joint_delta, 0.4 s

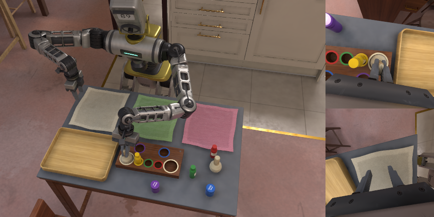R joints 108 62 -95 129 -77 93 -29, 331 -219 116, 0 0 -100, -99 -11 0, 46. L joints 74 28 -63 87 58 -95 49, 566 140 76, 34 0 -94, 0 -100 0, 7. Torso joints 306. Base. Camera 1197 575 1300, -59 -23 -77, -32 95 -3

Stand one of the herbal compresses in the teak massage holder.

L499502500506497500504535 B500500500
